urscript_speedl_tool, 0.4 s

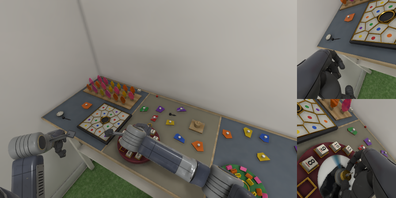R -55 597 376, -1 100 3, 17 -3 99, 10, tips 16 29 107, 19 64 108, 6 45 63, -10 42 57, -22 41 51. L -384 573 326, 0 100 0, 38 0 -93, 25, tips 16 -19 106, 16 -75 107, 6 -44 74, -10 -40 66, -21 -39 60. Base. Camera 1412, -1 66 75, 100 2 0

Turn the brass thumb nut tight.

speedl(in_tool([-0.001, -0.006, -0.001, 0.00, -0.07, 2.11]), a=5) # right
rq_move(255) # right
set_thumb([0.000, 0.000, 0.000]) # right
set_index([0.000, 0.000, 0.000]) # right
set_middle([0.000, 0.002, -0.002]) # right
set_ring([0.000, 0.000, 0.000]) # right
set_little([0.000, 0.000, 0.000]) # right
speedl(in_tool([-0.002, 0.000, 0.000, 0.00, 0.00, 0.00]), a=5) # left
rq_move(187) # left
set_thumb([0.000, 0.000, 0.000]) # left
set_index([0.000, 0.000, 0.000]) # left
set_middle([0.000, 0.000, 0.000]) # left
set_ring([0.000, 0.000, 0.000]) # left
set_little([0.000, 0.000, 0.000]) # left
set_base([0.000, 0.000, 0.000])
